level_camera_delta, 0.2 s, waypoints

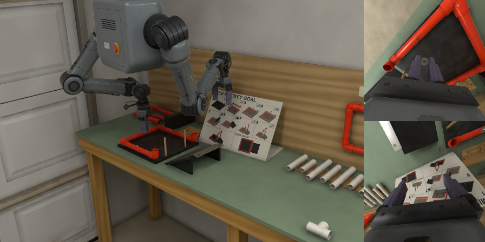R 175 593 1829, 0 100 0, -56 0 83, 94. L -222 750 1856, 0 100 0, 15 0 99, 21. Base. Camera 873, -1 36 93, 100 4 0

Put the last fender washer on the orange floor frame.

R501499500500500500500 L501500501500500500497 B463490543
